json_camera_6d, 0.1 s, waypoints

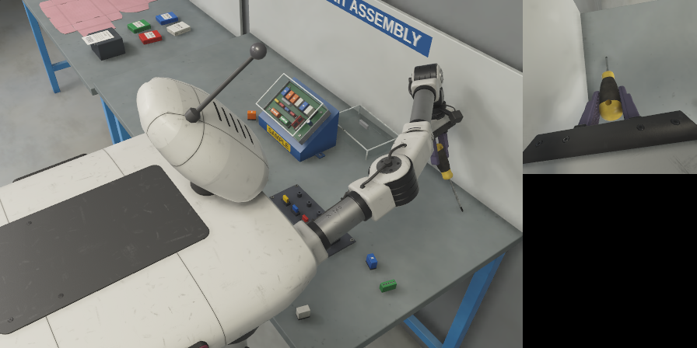R 479 -46 1390, 27 88 39, -76 45 -47, 32. Base. Camera 1044, -1 -73 -68
{"arm": {"position": [0.479, -0.046, 1.390], "rotation": [0.584, 0.173, -0.793, -0.764, 0.447, -0.465], "gripper": 0.032}, "base": [0.000, 0.000, 0.000]}

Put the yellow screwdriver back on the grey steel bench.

{"arm": {"position": [0.468, -0.038, 1.411], "rotation": [0.607, 0.256, -0.752, -0.765, 0.445, -0.466], "gripper": 0.028}, "base": [-0.001, 0.000, 0.000]}
